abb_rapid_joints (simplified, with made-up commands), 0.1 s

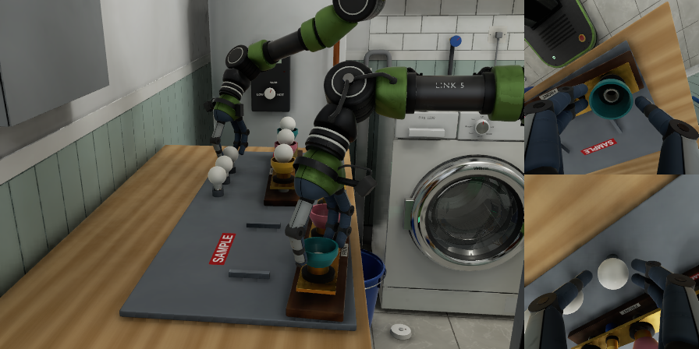R joints 20 34 34 43 -68 82, 632 -343 70, 0 0 -100, -47 -88 0, 54, tips 0 -36 145, 12 35 147, -12 36 146. L joints -6 -18 107 -36 -71 -111, 383 249 103, 0 -1 -100, 57 82 -1, 66, tips 0 42 145, 12 -41 147, -12 -41 147. Torso joints 760. Base. Camera 373 971 470, 12 -94 -33, -99 -13 -1
T_ROB_R: MoveAbsJ [19.6,34.3,34.4,43.2,-68.4,82.0], v10, fine, tool0;
T_ROB_R: g_MoveTo 54.3;
T_ROB_R: Set_thumb [0.0,-36.0,145.0];
T_ROB_R: Set_index [11.5,35.3,146.5];
T_ROB_R: Set_middle [-11.5,35.5,146.4];
T_ROB_L: MoveAbsJ [-6.1,-17.9,106.5,-36.3,-70.8,-111.5], v10, fine, tool0;
T_ROB_L: g_MoveTo 66.4;
T_ROB_L: Set_thumb [0.0,42.4,145.4];
T_ROB_L: Set_index [11.5,-41.2,146.7];
T_ROB_L: Set_middle [-11.5,-41.0,146.6];
Set_torso [760.0];
Set_base [0.0,0.0,0.0];

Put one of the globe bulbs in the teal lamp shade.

T_ROB_R: MoveAbsJ [19.6,34.6,33.9,43.2,-68.3,81.9], v20, fine, tool0;
T_ROB_R: g_MoveTo 55.4;
T_ROB_R: Set_thumb [0.0,-36.6,145.0];
T_ROB_R: Set_index [11.5,35.9,146.1];
T_ROB_R: Set_middle [-11.5,35.8,146.2];
T_ROB_L: MoveAbsJ [-6.1,-17.8,106.4,-36.3,-70.8,-111.5], v10, fine, tool0;
T_ROB_L: g_MoveTo 67.6;
T_ROB_L: Set_thumb [0.0,43.0,145.4];
T_ROB_L: Set_index [11.5,-42.0,146.7];
T_ROB_L: Set_middle [-11.5,-41.7,146.6];
